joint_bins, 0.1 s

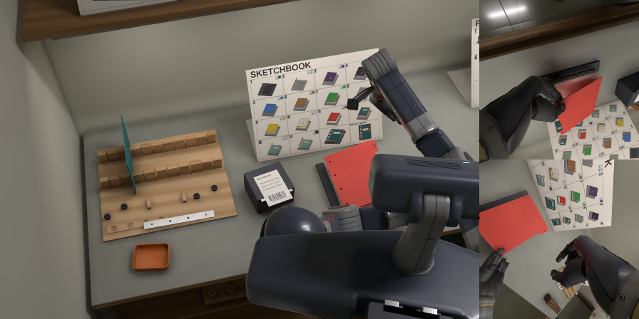R joints -23 90 -44 25 22 -99 -15, 621 18 290, -10 -65 -75, 73 47 -50, 9, tips 15 30 124, 15 64 126, 6 44 74, -10 40 66, -21 39 60. L joints -28 53 -51 49 -3 -107 -70, 521 0 95, 61 78 -14, 9 11 99, 0, tips 18 -44 122, 20 -56 123, 6 -53 125, -10 -40 66, -21 -39 60. Torso joints 601. Base. Camera -494 141 1422, 61 18 -77, 23 -97 -4

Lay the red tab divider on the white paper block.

128 128 128 128 128 128 128 24 128 128 128 128 128 128 128 128 128 128 128 128 128 128 128 127 128 128 127 128 128 129 0 128 128 128 128 128 128 128 128 128 128 128 128 128 128 128 128 128 128 128
